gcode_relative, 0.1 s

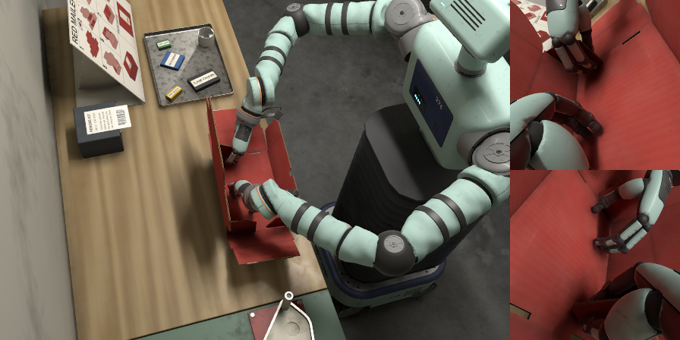R 568 -109 19, 29 -14 -95, 47 88 2, 0, tips 9 39 102, 17 47 105, 4 49 102. L 573 35 15, 1 0 -100, -36 93 -1, 47, tips 12 -10 104, 18 -70 105, 3 -70 105. Base. Camera 798 652 1216, -20 -50 -85, -96 28 6

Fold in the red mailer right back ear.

T1 G91 G1 X-0.4 Y0.8 Z-0.5 A0.3 B0.4 C-2.1 S0.0
T2 G91 G1 X0.0 Y0.0 Z0.0 A0.0 B0.0 C0.0 S32.7
T2 M100 (thumb) 0.0 1.2 0.0
T2 M100 (middle) 0.7 1.0 -0.8
